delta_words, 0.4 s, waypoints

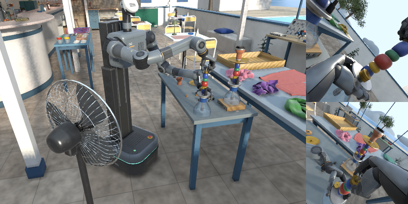R 349 467 1372, -4 100 7, 92 1 38, 23, tips 16 25 123, 25 65 124, 6 63 123, -13 40 64. L 348 649 1385, -51 9 -86, -86 -11 50, 80, tips 20 -1 126, 29 -105 124, 6 -88 125, -17 -97 121. Base. Camera 1492, -1 45 89, 100 1 0

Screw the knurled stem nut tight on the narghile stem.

R near 1 tipnear 1 cw 48 close 15t503523494i499488497m500491497r500500495 L down 4 tipaway 0 close 15t503460498i496529505m500501500r500500500 B500500499
